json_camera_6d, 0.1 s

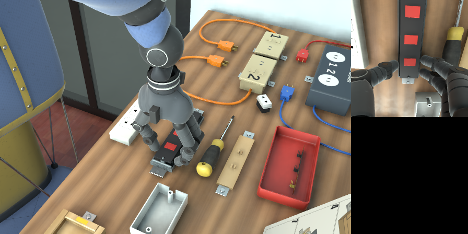R -16 68 830, 3 72 70, 89 29 -34, 44, tips 0 -34 176, 15 33 178, -15 33 178. Base. Camera 660, 1 -71 -70
{"arm": {"position": [-0.016, 0.068, 0.830], "rotation": [0.446, -0.634, 0.632, 0.894, 0.292, -0.339], "gripper": 0.044, "thumb": [0.000, -0.034, 0.176], "index": [0.015, 0.033, 0.178], "middle": [-0.015, 0.033, 0.178]}, "base": [0.000, 0.000, 0.000]}

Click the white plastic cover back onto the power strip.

{"arm": {"position": [-0.016, 0.064, 0.827], "rotation": [0.446, -0.633, 0.632, 0.894, 0.292, -0.339], "gripper": 0.057, "thumb": [0.000, -0.043, 0.176], "index": [0.015, 0.041, 0.178], "middle": [-0.015, 0.041, 0.178]}, "base": [0.000, 0.000, 0.000]}
